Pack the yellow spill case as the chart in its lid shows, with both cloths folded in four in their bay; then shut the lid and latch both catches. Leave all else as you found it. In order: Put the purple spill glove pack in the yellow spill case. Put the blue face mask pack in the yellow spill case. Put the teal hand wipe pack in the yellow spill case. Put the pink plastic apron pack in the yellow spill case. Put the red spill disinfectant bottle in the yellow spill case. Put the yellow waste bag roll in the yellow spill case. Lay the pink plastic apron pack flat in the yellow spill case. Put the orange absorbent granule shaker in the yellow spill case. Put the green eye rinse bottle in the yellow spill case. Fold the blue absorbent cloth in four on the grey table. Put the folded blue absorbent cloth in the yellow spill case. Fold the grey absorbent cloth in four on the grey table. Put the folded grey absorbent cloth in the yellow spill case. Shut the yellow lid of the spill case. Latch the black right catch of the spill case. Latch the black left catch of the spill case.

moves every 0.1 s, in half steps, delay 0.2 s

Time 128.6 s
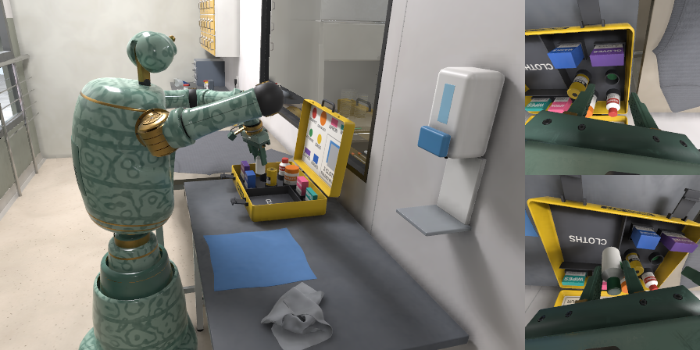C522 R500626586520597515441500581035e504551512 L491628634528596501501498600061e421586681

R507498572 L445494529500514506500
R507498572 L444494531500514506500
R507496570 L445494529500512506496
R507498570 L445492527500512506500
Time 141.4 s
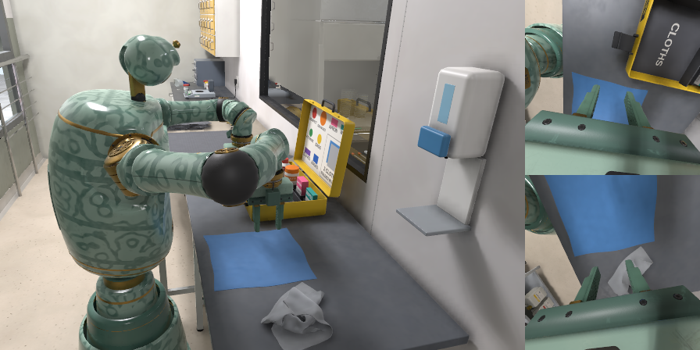C522 R505626464500600500596500527046e488560394 L485625539500600500596500526045e464581607

R498512499 L502512490
R499524502 L504526480
R498536504 L505538472
R497548503 L509548463
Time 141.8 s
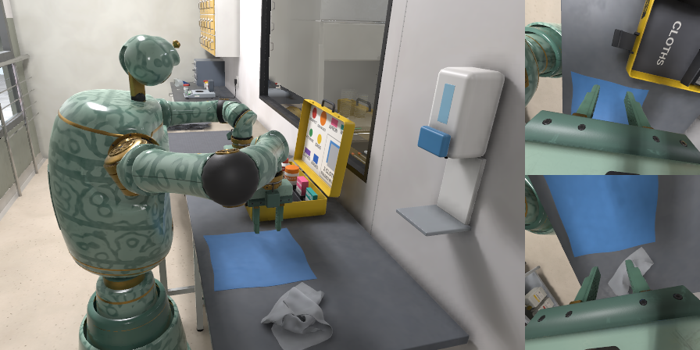C522 R505628464500600500596500527046e488561394 L485627537500600500596500526045e465582606

R497556503 L510554456
R497552503 L508550460
R499540502 L507542468e506542470
R499526502 L505530478
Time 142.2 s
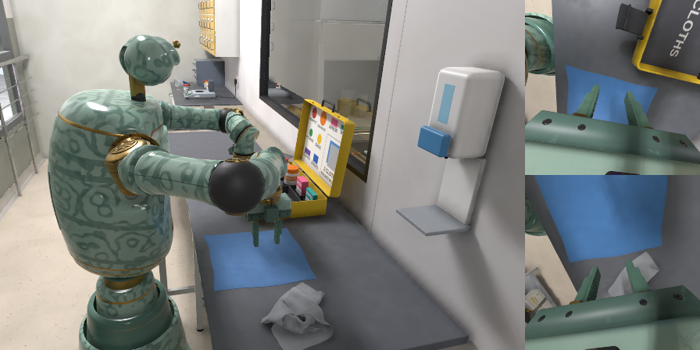C522 R505639465500600500596500527046e491565396 L487638529500600500596500526045e468590599

R497516501 L504516486
L500506494
L499502497
R500498500
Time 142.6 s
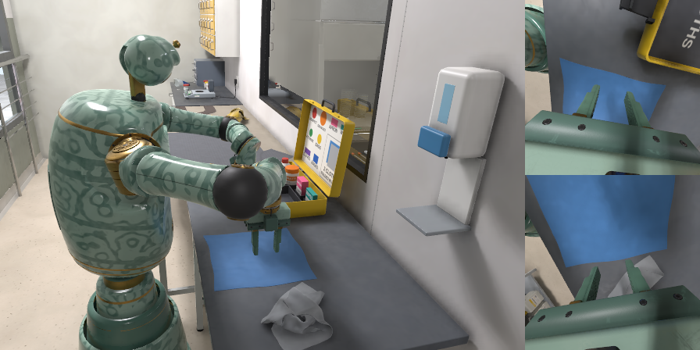C522 R505644465500600500596500527046e492568397 L489644525500600500596500526045e469596594

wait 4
L501500498
hold
hold
hold
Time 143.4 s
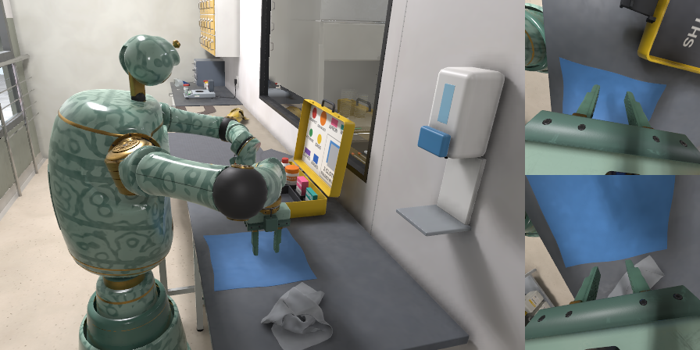C522 R505644465500600500596500527046e492568397 L489644525500600500596500526045e469596594

R498506499 L500504500
R499516497498502499500 L500514500
R500530496 L501530498
R500544496 L503542497
R500556494 L506552496
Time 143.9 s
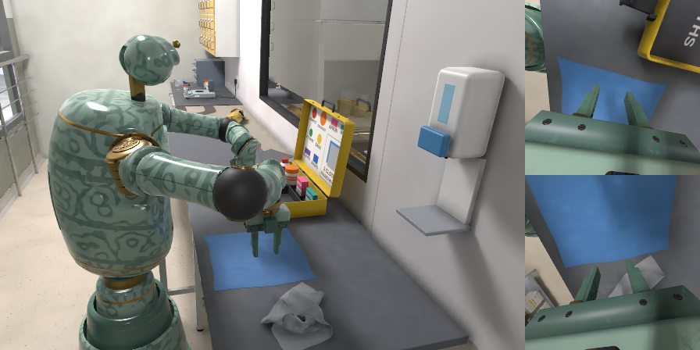C522 R505646465500600500597500526046e492569397 L489646524500600500596500526045e469598593

R500560494 L508558497
R500554494 L506552496500500500500e487544490
R500542496 L503538497e489536491
R499528497 L501526498
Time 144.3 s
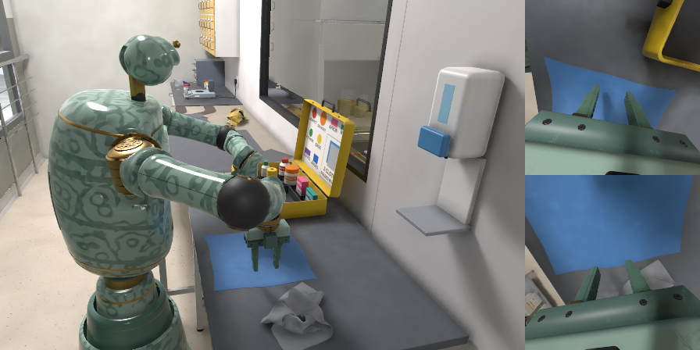C522 R505657464500600499597500526046e494575398 L490657524500600500596500526045e467606592

R498518499 L498518499
R500514500 L499514502
R500514500 L499514502
R500508500 L498510499
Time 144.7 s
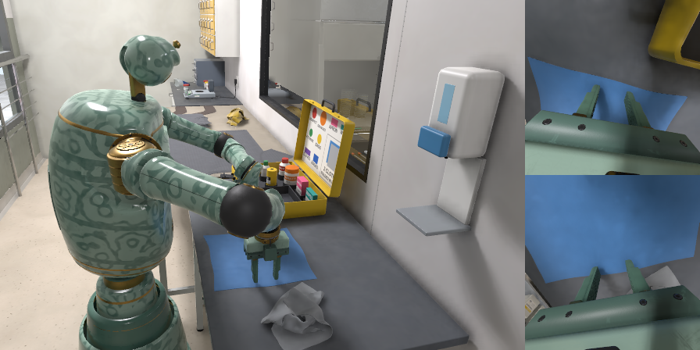C522 R505664463500600500597500526046e494578399 L491663523500600500596500526045e465611590

R500504500 L498504499
R498502499500500500497
R498502499500500500509
R500502500
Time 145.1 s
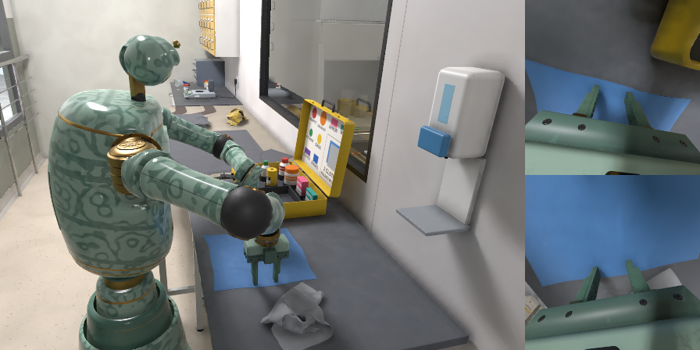C522 R505666463500600500597500526046e495579399 L491665523500600500596500526045e465613590

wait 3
L500504500
R500504500 L500506500
Re503496503
hold
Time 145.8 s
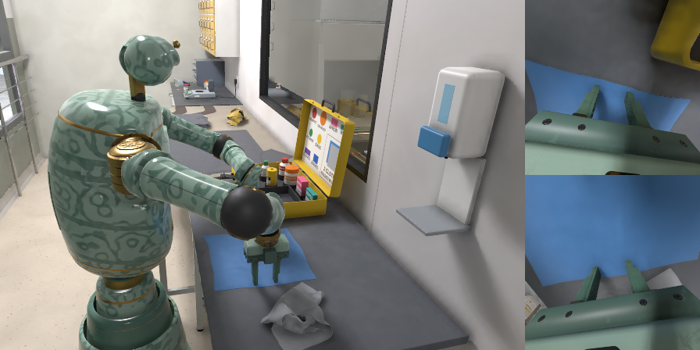C522 R505666463500600500597500526045e495579399 L491665523500600500596500527045e465613590

hold
hold
R500504500500500500494 L500506500500500500494
hold
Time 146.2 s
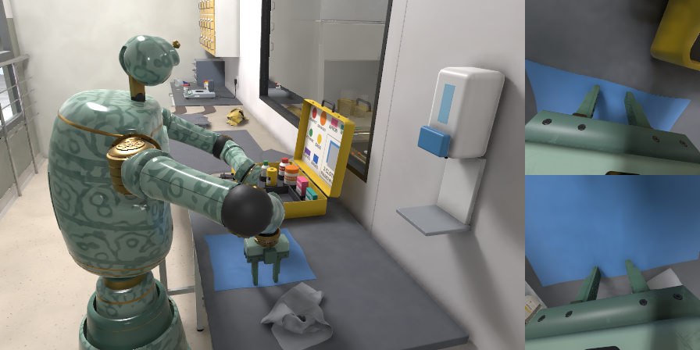C522 R505666463500600499597500526045e495579400 L491665523500600500596500527045e465613590

hold
hold
R500504500501500498494 L498506499500500500494
hold
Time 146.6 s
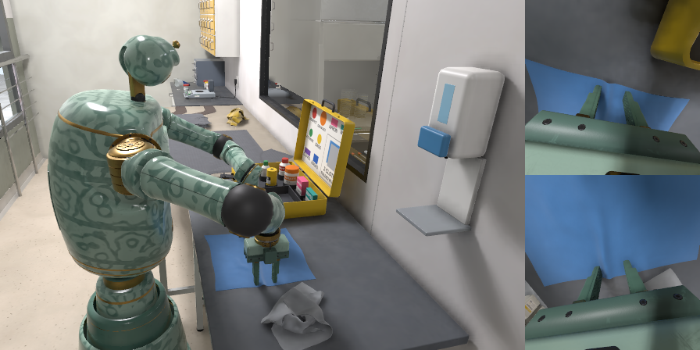C522 R505666463500600499597501526039e495579400 L491665523500600500596500527039e465613590

hold
hold
R500504500500500500496 L500506500500500500496
hold
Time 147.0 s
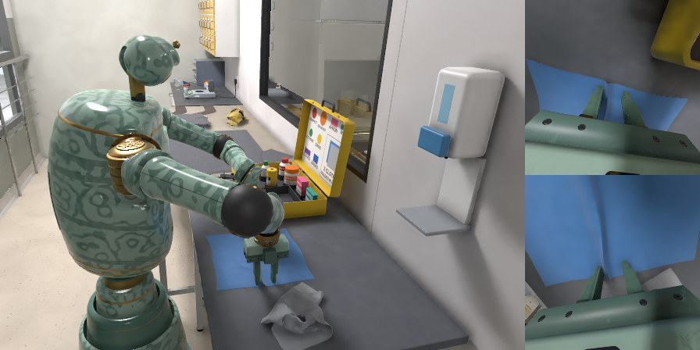C522 R505666463500600500597500526034e495579400 L491665523500600500596500527034e465613590

hold
hold
R500504500500500500494 L500506500500500500494
hold
hold
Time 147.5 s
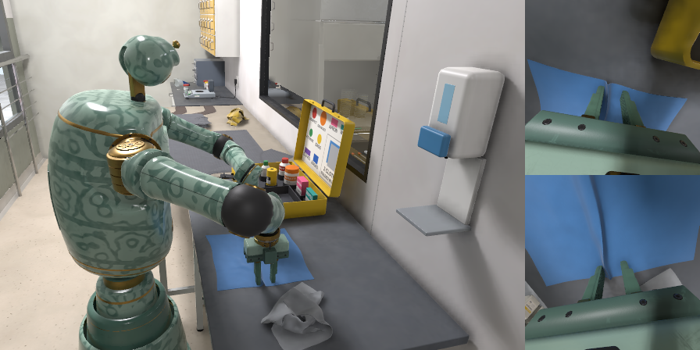C522 R505666463500600499597500526024e495579400 L491665523500600500596500527024e465613590

hold
R500504500500498500495 L500506500500500500495
hold
hold
hold
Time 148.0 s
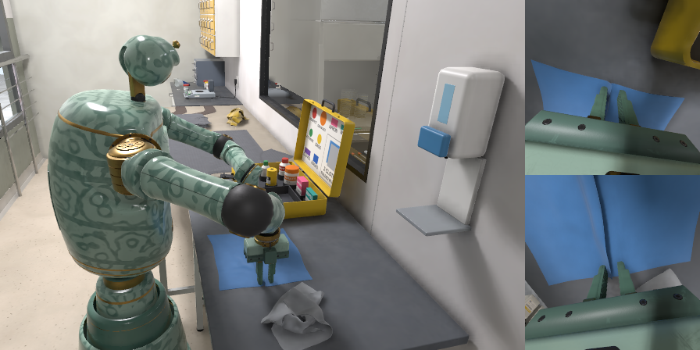C522 R505666463500600499596500526019e495579400 L491665523500600500596500527020e465613590

R500504500500500500494 L499506502500500500494
hold
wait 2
R500504500500500500496 L500506500500500500495
hold
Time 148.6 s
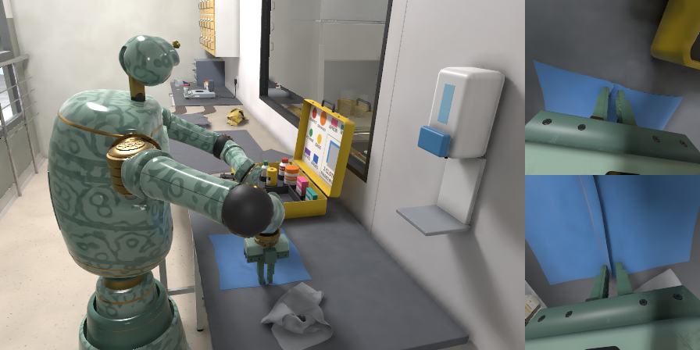C522 R505666463500600499597500526014e495578400 L491665523500600500596500527015e465613590

hold
hold
R499504497500500500496 L499506502500500500497
hold
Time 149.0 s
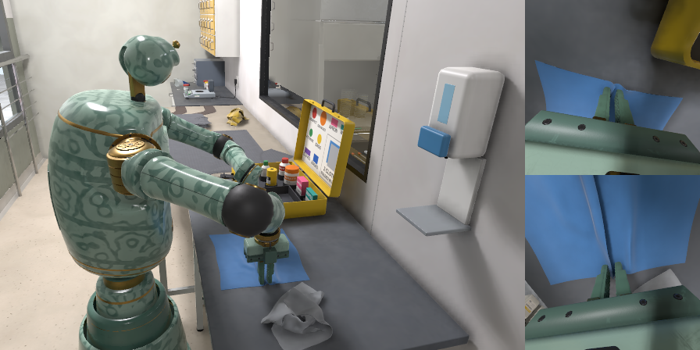C522 R505666463500600499597500526011e495578400 L491665523500600500596500527010e465613590

hold
hold
R498504499500500500495
hold
